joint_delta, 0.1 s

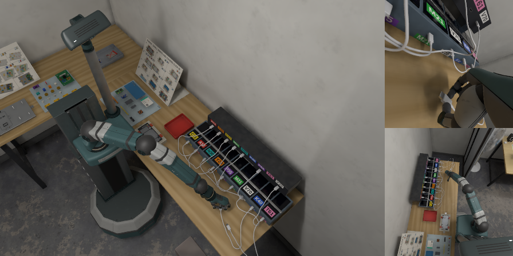R joints -26 72 63 6 -24, 719 320 14, 18 -18 -97, 71 71 0, 5, tips 18 33 106, 19 60 108, 7 45 64. Torso joints 711. Base. Camera 1127 -161 1703, -45 35 -82, 64 76 -3

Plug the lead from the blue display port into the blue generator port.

R502499503496542496t499502499i501496498m500500500 B500500500
